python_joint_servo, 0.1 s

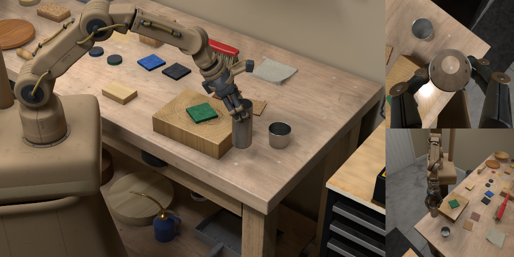R joints 5 39 76 -12 41 81, 544 -43 1053, 50 -6 -86, -10 -100 1, 43, tips 0 -29 122, 10 28 123, -10 30 123. Torso joints 507. Camera 320 -1280 1986, 6 78 -62, 99 -10 -3
arm.servo_j([0.086, 0.673, 1.319, -0.208, 0.719, 1.408])
arm.gripper.move(0.043)
arm.move_thumb(0.000, -0.029, 0.122)
arm.move_index(0.010, 0.028, 0.123)
arm.move_middle(-0.010, 0.030, 0.123)
torso.move(0.507)

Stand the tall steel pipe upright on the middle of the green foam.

arm.servo_j([0.004, 0.546, 1.498, -0.172, 0.665, 1.396])
arm.gripper.move(0.029)
arm.move_thumb(0.000, -0.012, 0.118)
arm.move_index(0.010, 0.015, 0.121)
arm.move_middle(-0.010, 0.015, 0.120)
